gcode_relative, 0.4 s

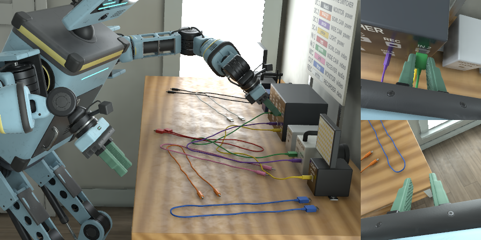R 482 -414 154, 69 14 -71, 19 -98 0, 30. L 695 338 106, 65 25 -71, 37 -93 2, 20. Base. Camera 1004 -1454 679, -33 89 -33, 93 36 4

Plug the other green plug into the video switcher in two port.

T2 G91 G1 X8.6 Y4.1 Z0.1 A0.0 B0.0 C0.0 S0.0
